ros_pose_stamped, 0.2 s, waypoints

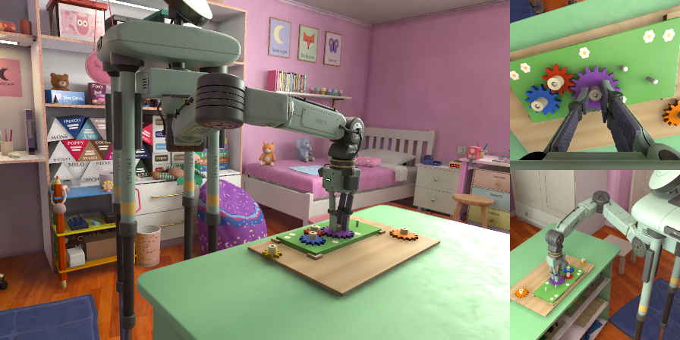R 544 316 814, 0 0 -100, 2 100 0, 18. Base. Camera 1205 -309 1100, -86 48 -17, 48 88 4
pose: {position: {x: 0.5438, y: 0.3162, z: 0.8135}, orientation: {x: 0.010, y: 1.000, z: 0.001, w: 0.000}}
gripper: {position: 0.0180}
base: {forward: 0.0000, left: 0.0000, turn_left: 0.000}

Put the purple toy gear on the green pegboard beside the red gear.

pose: {position: {x: 0.5438, y: 0.3162, z: 0.8125}, orientation: {x: 0.010, y: 1.000, z: -0.003, w: 0.003}}
gripper: {position: 0.0334}
base: {forward: -0.0002, left: -0.0002, turn_left: 0.000}
